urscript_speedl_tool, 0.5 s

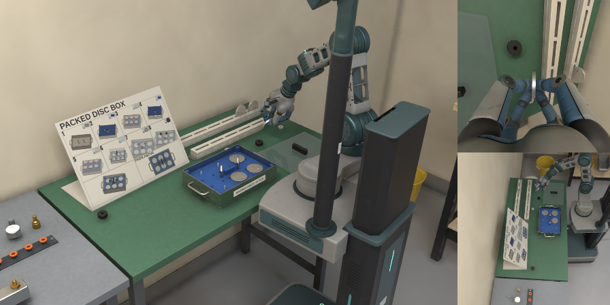R 170 939 1839, -32 88 34, 9 -33 94, 8, tips 0 -14 156, 14 0 156, 0 13 157, -15 0 156. Base. Camera 1022, 0 51 86, 100 0 0

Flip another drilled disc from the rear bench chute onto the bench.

speedl(in_tool([-0.046, -0.033, 0.045, -0.03, 0.04, 0.00]), a=5)
rq_move(255)
set_thumb([0.000, 0.000, 0.000])
set_index([0.000, 0.000, 0.000])
set_middle([0.000, 0.000, 0.000])
set_ring([0.000, 0.000, 0.000])
set_base([0.000, 0.000, 0.000])
